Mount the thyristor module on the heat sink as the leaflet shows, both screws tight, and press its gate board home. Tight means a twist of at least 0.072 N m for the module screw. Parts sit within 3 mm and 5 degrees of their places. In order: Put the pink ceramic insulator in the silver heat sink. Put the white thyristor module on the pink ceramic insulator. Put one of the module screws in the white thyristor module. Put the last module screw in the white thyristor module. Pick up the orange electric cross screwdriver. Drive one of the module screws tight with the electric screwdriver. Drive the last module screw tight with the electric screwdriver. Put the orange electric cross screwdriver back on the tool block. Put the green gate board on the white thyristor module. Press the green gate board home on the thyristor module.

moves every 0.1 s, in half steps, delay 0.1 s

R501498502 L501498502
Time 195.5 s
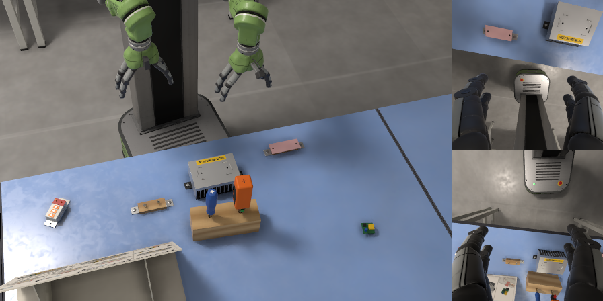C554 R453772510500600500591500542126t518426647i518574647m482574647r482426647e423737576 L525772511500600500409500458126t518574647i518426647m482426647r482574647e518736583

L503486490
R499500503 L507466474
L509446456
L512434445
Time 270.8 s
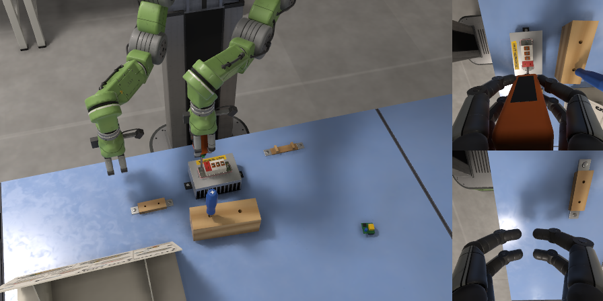C554 R434808463500600500529500404016t518484631i518516631m482516630r482484631e454759536 L496778462499600501520501402033t519522646i518473646m482476646r482526646e529739526

Li502548473m502544474r502453472
Li502548473m502544474r502453472
Li502548473m502544474r502453472
Li502548474m502544475r502453473
L503508503i502548474m502544475r502453473
Li502548473m502544474r502453472
Li502548473m502544474r502453472
Lt498470486i502548473m502544474r502453472
L503506503501502502500i502548474m502544475r502453473
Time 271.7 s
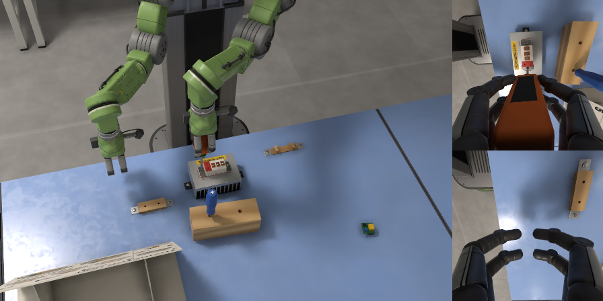C554 R434808463500600500529500404016t518484631i518516631m482516630r482484631e454759536 L496778461499600501520501402033t519522646i518473646m482476645r482526646e529739526

L503502503501498502500i502548474m502544475r502453473
L503498503500494500500i502548473m502544474r502453472
L501494504500494500500i502548473m502544474r502453472
Re500502500 L501490504498494501500i502547474m502544475r502453473e501490504
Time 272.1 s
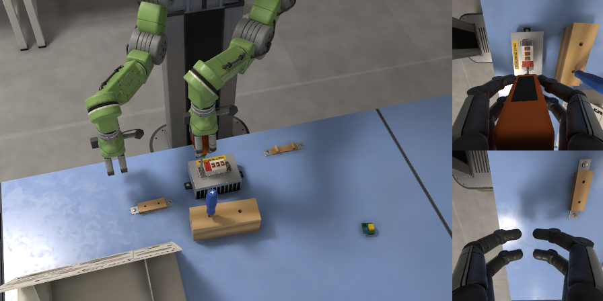C554 R435808463500600500529500404016t518484631i518516631m482516630r482484631e454759536 L497778461499600502524502403033t519523646i518473646m482476645r482526646e529739526

L501484504498494501500i502547474m502544475r502453473e501486502
Re499500498 L501484504i502547474m502544475r502453473e500486500
Li502547474m502544475r502453473
L501496502i502547474m502544475r502453473
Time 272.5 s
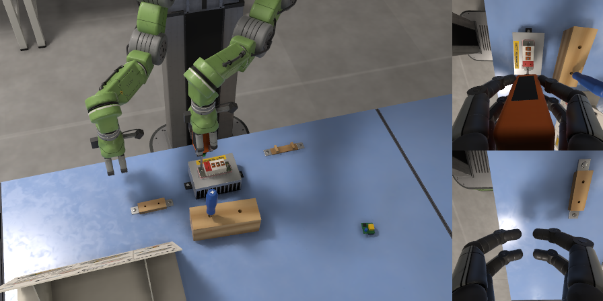C554 R435808463500600500529500404016t518484631i518516631m482516630r482484631e454759536 L497776462499600501528502404034t519523646i518473646m482476645r482526646e529737527

Li502547474m502544475r502453473
Li502547474m502544475r502453473
Re499512496 L501482504i502547474m502544475r502453473
L501458504500502500500i502547474m502544475r502453473
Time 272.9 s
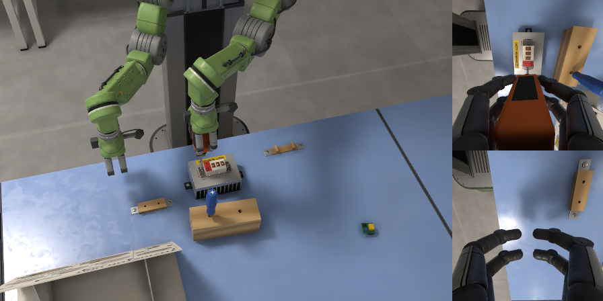C554 R435808463500600500529500404016t518484631i518516631m482516630r482484631e454759536 L497776461499600501527502404034t519523646i518473646m482476645r482526646e529737527

L513448506500504500500i502547474m502544475r502453473
L532454512500504500500i502547474m502544475r502453473
L549472518500506500500i502547474m502544475r502453473
L561486520500506500500i502547474m502544475r502453473
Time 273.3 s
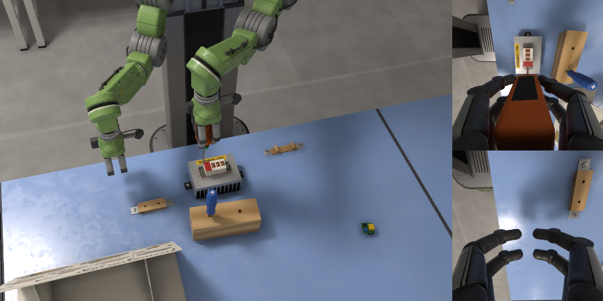C554 R434808463500600500529500404016t518484631i518516631m482516630r482484631e454761536 L499767462499600501525501403034t519523646i518473646m482476645r482526646e531731528

L563500522502506499500i502547474m502544475r502453473
L561508520502506499500i502547474m502544475r502453473
L548520514502504499500i502547474m502544475r502453473
L527532509502504499500i502547474m502544475r502453473
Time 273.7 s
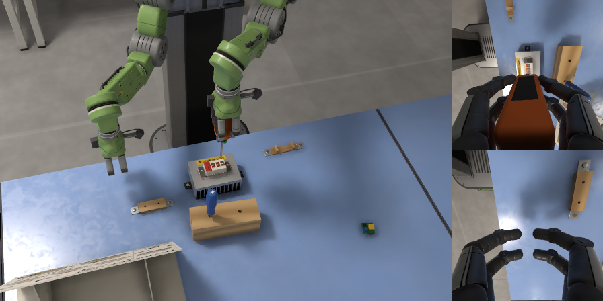C554 R435808463500600500529500404016t518484631i518516631m482516630r482484631e454761536 L512766466499600501521501402034t519523646i518473646m482476645r482526646e537731534

L508536505i502547474m502544475r502453473
L503528503i502547474m502544475r502453473
L501516502i502547474m502544475r502453473
L501506504i502547474m502544475r502453473
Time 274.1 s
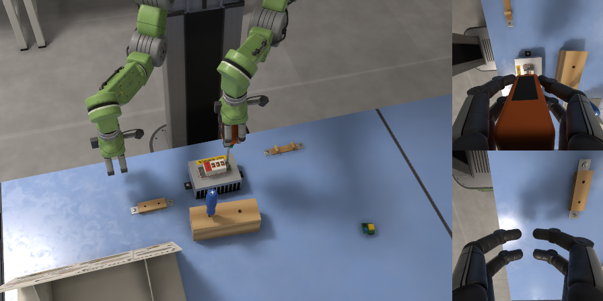C554 R435808463500600500529500404016t518484631i518516631m482516630r482484631e454761536 L516773467499600502519502402034t519523646i518473646m482476645r482526646e539736535

Li502547474m503544475r502453473
Li502547474m503544475r502453473
Li502547474m503544475r502453473
L501500502500502500500i502547474m503544475r502453473
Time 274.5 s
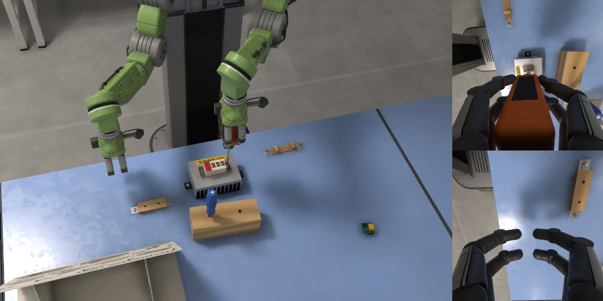C554 R435808463500600500529500404016t518484631i518516631m482516630r482484631e454761536 L516775467499600502519502402034t519523646i518473646m482476645r482526646e539737535

L501506502i502547474m503544475r502453473
L501510502498500501500i502547474m503544475r502453473
L501512502i503547473m503544475r502453472
L501514504i503547474m503544475r502453472
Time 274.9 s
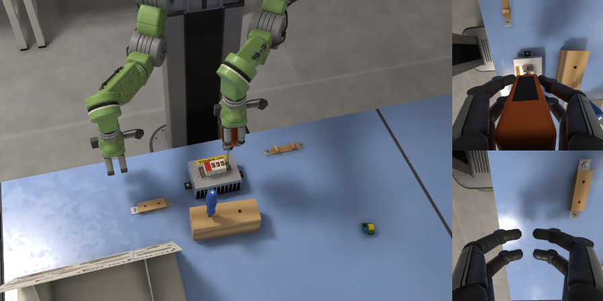C554 R435808463500600500529500404016t518484631i518516631m482516630r482484631e454761536 L516776467499600501518502402034t519523646i518473646m482476645r482526646e539738535

L503516503i503547474m503544475r502453472
L503514503i503547474m503544475r502453472
Li503547474m503544475r502453472
L501512504i503547474m503544475r502453472
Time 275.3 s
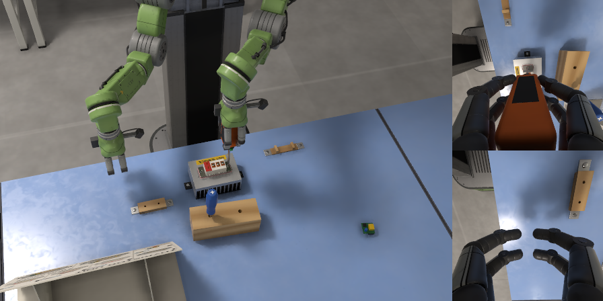C554 R435808463500600500529500404016t518484631i518516631m482516630r482484631e454761536 L516776467499600501518501402033t519523646i518473645m482476645r482526646e539739535

L499510504i503547474m503544475r502453472
Li503547474m503544475r503453473
L502508506i503547474m503544475r503453473
Li503547474m503544475r502453472
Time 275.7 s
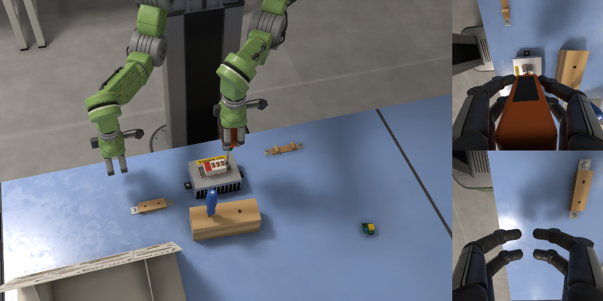C554 R434808463500600500529500404016t518484631i518516631m482516630r482484631e454761536 L516776467499600501518502402033t519523646i518473645m482476645r482526646e539739535

Li503547474m503544475r503453472
L501508504500500500500i503547474m503544475r503453472
Li503547474m503544475r503453472
Li503547474m503544475r503453473
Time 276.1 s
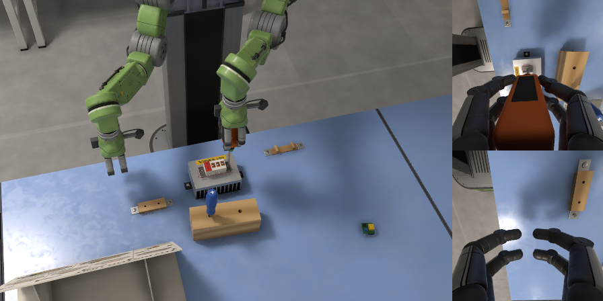C554 R435808463500600500529500404016t518484631i518516631m482516630r482484631e454761536 L516776467500600501518501402033t519523646i518473645m482476645r482526646e539739535

Li503547474m503544475r503453473
Li503547474m503544475r503453472
Li503547474m503544475r503453472
Li503547474m503544475r503453472
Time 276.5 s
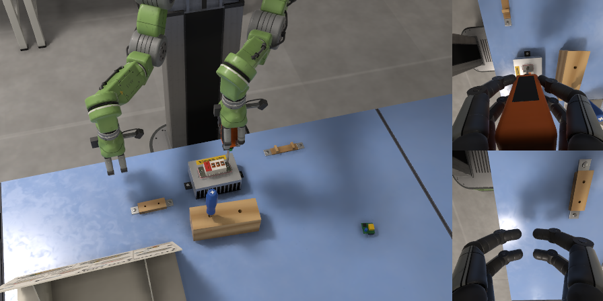C554 R434808463500600500529500404016t518484631i518516631m482516630r482484631e454761536 L516776467499600501518502402033t519523646i518473645m482476645r482526646e539739536

L501508502i503547474m503544475r503453472
Li503547474m503544475r503453472
Li503547474m503544475r503453472
L500508506i503547474m503544475r503453472
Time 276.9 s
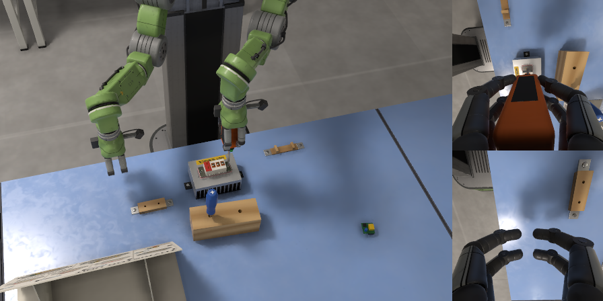C554 R435808463500600500529500404016t518484631i518516631m482516630r482484631e454761536 L516776467500600501519501402033t519523646i518473645m482476645r482526646e539739535

Li503547474m503544475r503453472
L502510506i503547474m503544475r503453472
Li503547474m503544475r503453472
L503508503i503547474m503544475r503453472
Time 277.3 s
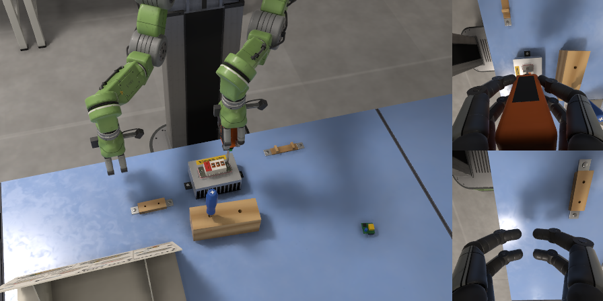C554 R435808463500600500529500404016t518484631i518516631m482516630r482484631e454761536 L515777467499600501518501402033t519523646i518473645m482476645r482526646e539739535

Li503547474m503544475r503453472
Li503547474m503544475r503453472
Li503547474m503544475r503453472
Li503547474m503544475r503453472
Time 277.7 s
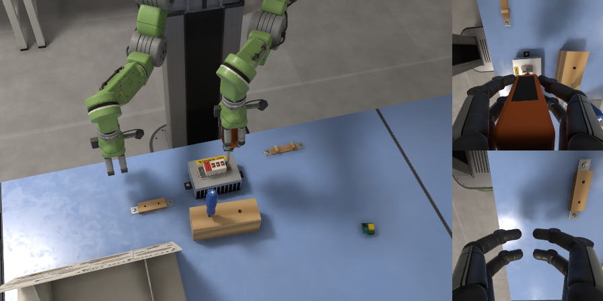C554 R435808463500600500529500404016t518484631i518516631m482516630r482484631e454761536 L516777467500600501519501402033t519523646i518473645m482476645r482526646e539739535

L502508506i503547474m503544475r503453472
Li503547474m503544475r503453472
L503510503i503547474m503544475r503453472
Li503547474m503544475r503453471
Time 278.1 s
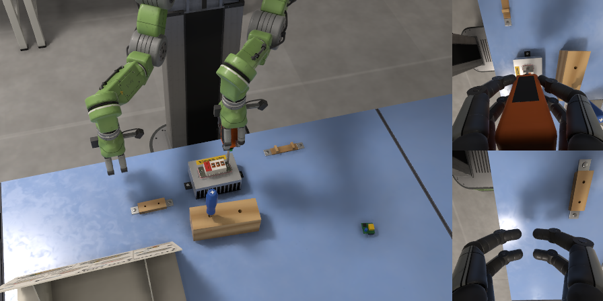C554 R435808463500600500529500404016t518484631i518516631m482516630r482484631e454761536 L516777467499600501518502402033t519523646i518473645m482476645r482526646e539739535

L501508504i503547474m503544475r503453471
Li503547474m503544475r503453472
Li503547474m503544475r503453472
Li503547474m503544475r503453472
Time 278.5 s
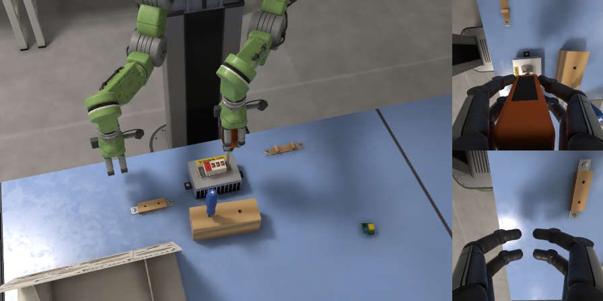C554 R435808463500600500529500404016t518484631i518516631m482516630r482484631e454761536 L516777467499600501518501402033t519523646i518473645m482476645r482526646e539739536

L502508506i503547474m503544475r503453472
Li503547474m503544475r503453472
L503510503i503547474m503544475r503453472
Li503547474m503544475r503453472
